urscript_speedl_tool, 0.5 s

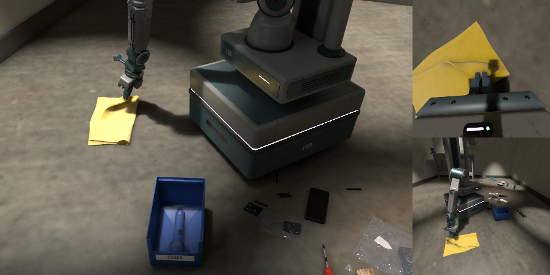R -301 939 1408, -30 95 12, 44 3 90, 4. Camera 1000, 2 63 77, 100 -3 0

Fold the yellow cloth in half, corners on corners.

speedl(in_tool([0.070, -0.023, 0.046, -0.21, -0.15, 0.56]), a=5)
rq_move(249)
